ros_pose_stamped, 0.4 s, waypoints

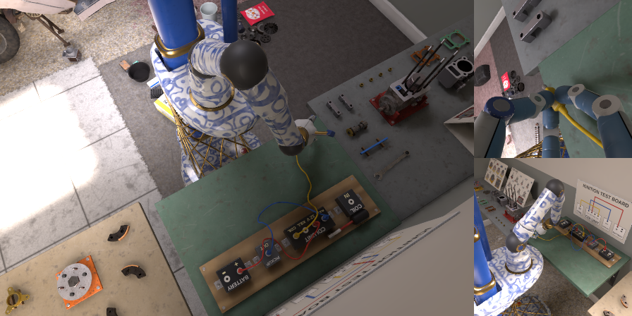R 328 241 46, -30 64 -71, 29 -64 -71, 5, tips 0 -7 145, 11 4 146, -12 4 146. Base. Camera 647 -227 1013, -33 18 -93, 51 86 -2
pose: {position: {x: 0.3285, y: 0.2412, z: 0.0456}, orientation: {x: -0.902, y: -0.199, z: 0.086, w: 0.373}}
gripper: {position: 0.0053}
thumb: {thumb_x: 0.0000, thumb_y: -0.0069, thumb_z: 0.1448}
index: {index_x: 0.0113, index_y: 0.0041, index_z: 0.1463}
middle: {middle_x: -0.0124, middle_y: 0.0043, middle_z: 0.1462}
base: {forward: 0.0000, left: 0.0000, turn_left: 0.000}

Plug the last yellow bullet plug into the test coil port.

pose: {position: {x: 0.3499, y: 0.2350, z: 0.0809}, orientation: {x: -0.930, y: -0.231, z: 0.054, w: 0.282}}
gripper: {position: 0.0000}
thumb: {thumb_x: 0.0000, thumb_y: -0.0024, thumb_z: 0.1423}
index: {index_x: -0.0057, index_y: -0.0010, index_z: 0.1373}
middle: {middle_x: 0.0041, middle_y: -0.0002, middle_z: 0.1375}
base: {forward: 0.0001, left: 0.0000, turn_left: 0.000}
